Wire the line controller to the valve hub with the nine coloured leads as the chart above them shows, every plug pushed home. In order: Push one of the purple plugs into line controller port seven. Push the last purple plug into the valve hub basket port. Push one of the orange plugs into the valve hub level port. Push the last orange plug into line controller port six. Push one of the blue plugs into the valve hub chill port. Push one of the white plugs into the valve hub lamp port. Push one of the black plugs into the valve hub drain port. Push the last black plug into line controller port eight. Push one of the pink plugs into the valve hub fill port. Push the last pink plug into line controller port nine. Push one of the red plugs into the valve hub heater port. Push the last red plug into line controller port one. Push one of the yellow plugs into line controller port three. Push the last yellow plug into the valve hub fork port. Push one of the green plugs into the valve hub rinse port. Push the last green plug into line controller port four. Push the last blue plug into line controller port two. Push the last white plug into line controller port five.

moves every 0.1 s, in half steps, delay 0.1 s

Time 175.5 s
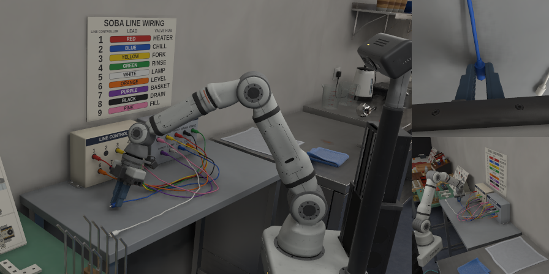C519 R442660561471591472570500428013e541563570

R503432510500538500500
R504432514500538500500
R505432519500540500500
R507436525500540500500
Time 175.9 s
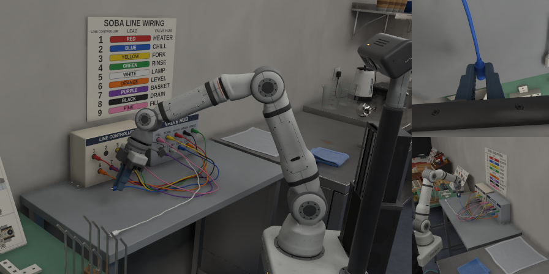C519 R443646563464591481547500412013e550558568

R506438531500538500500
R508442537500538500500
R507448544500540500500
R505452550500540500500
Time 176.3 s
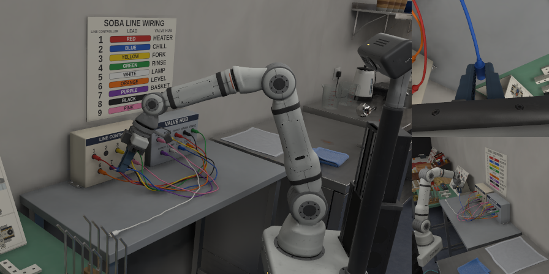C519 R444634571460591492520500402013e557555568

R500458556500538500500
R497462559500538500500
R491470560500540500500
R488480563500540500500
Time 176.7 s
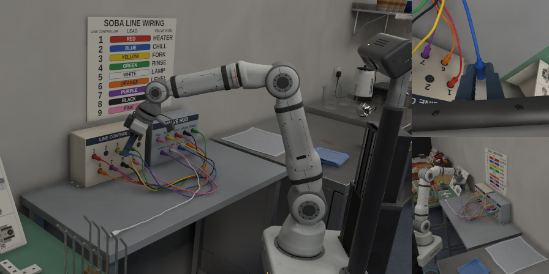C519 R443626583460591503492500400013e558555569

R481498563500538500500
R476514558502538499500
R472532551502540499500
R472542542500540500500
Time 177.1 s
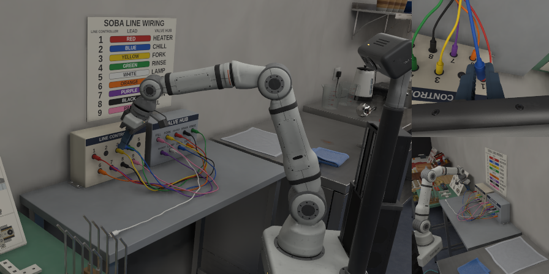C519 R438630596463592516461500408013e552558572

R474550536500538500500
R477550529500538500500
R482542517501534502500
R488530511501528502500
